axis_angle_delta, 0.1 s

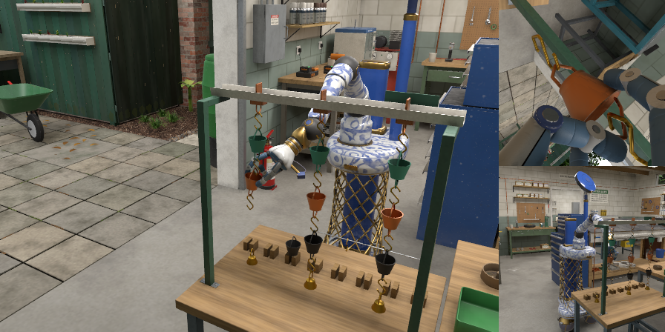R 793 -113 378, 68 -45 -57, 57 -15 81, 49, tips 0 29 102, 31 14 149, -32 13 149. Base. Camera 1873 475 910, -81 -46 -37, -49 87 0

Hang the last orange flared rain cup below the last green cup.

position: 0.0 0.8 -0.9; rotation: 0.99 -0.06 0.10 5.0; gripper: 3.4; thumb: 0.0 0.0 0.0; index: -1.5 -0.3 -0.4; middle: 1.5 -0.2 -0.4
base: 0.0 0.0 0.0
